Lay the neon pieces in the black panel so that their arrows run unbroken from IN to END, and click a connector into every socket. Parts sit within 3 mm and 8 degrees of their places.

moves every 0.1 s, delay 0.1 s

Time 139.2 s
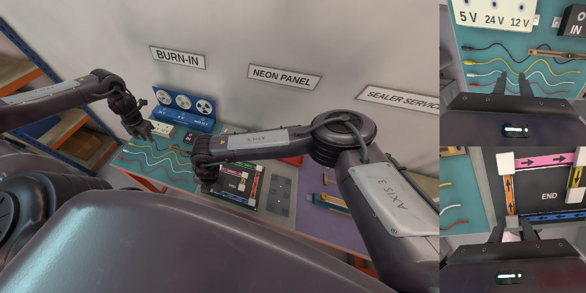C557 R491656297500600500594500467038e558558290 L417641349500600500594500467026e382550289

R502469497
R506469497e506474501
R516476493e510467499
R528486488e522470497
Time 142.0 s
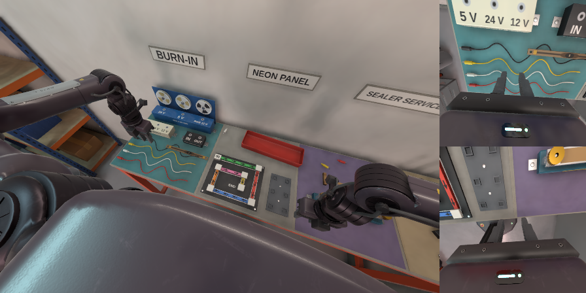C557 R572641267500600500594500467038e628542229 L417641350500600500594500467026e381550289

hold
hold
hold
hold
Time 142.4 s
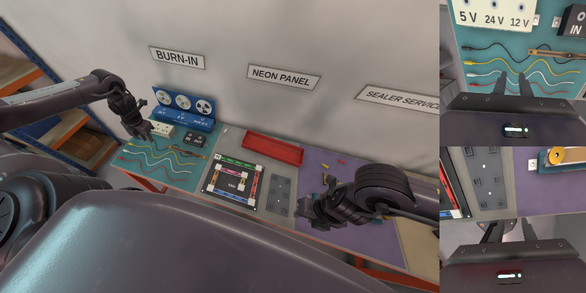C557 R572641267500600500594500467038e628542229 L417641350500600500594500467026e381550289

done
